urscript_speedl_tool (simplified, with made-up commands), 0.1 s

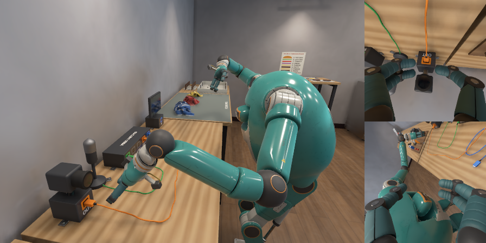R 191 179 1062, -25 49 -84, -38 75 55, 62, tips 0 -47 145, 12 33 134, -12 33 134. L -195 400 493, -60 77 21, -25 7 -97, 35, tips 0 26 129, 12 -25 130, -12 -26 131. Base. Camera 518, 0 34 94, 100 0 0

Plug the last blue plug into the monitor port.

right: speedl(in_tool([0.031, 0.042, 0.116, 0.05, -0.30, 0.41]), a=5)
right: rq_move(154)
right: set_thumb([0.000, 0.029, -0.033])
right: set_index([0.000, 0.036, 0.000])
right: set_middle([0.000, 0.036, 0.000])
left: speedl(in_tool([0.034, -0.008, -0.096, 0.00, -0.14, 0.00]), a=5)
left: rq_move(185)
left: set_thumb([0.000, 0.000, 0.000])
left: set_index([0.000, 0.000, 0.000])
left: set_middle([0.000, 0.000, 0.000])
set_base([0.000, 0.000, 0.00])
